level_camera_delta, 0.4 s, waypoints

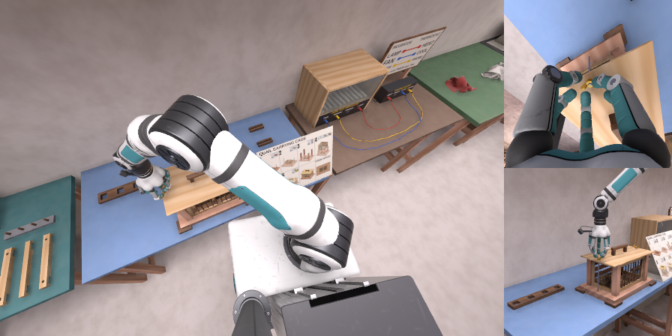R -384 763 336, -1 100 0, 86 1 50, 35, tips 0 -28 146, 19 -2 147, 22 30 146, -10 6 144, -27 -9 146. Base. Camera 1004, 0 87 50, 100 0 0

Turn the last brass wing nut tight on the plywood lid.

R505494499501406500504t500500500i496497499m500500499r500507502l500500500 B500500500
